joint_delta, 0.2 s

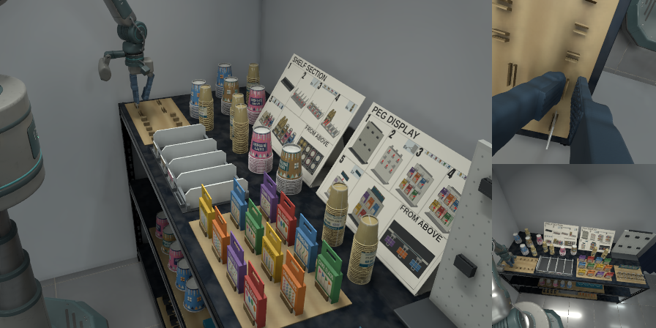R joints -36 61 90 1 29 -56, 513 351 78, -1 1 -100, -100 0 1, 12. Torso joints 368. Base. Camera 255 -1256 746, 34 79 -51, 92 -38 2

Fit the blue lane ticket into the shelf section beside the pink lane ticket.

R454535409491554554500 B500500500
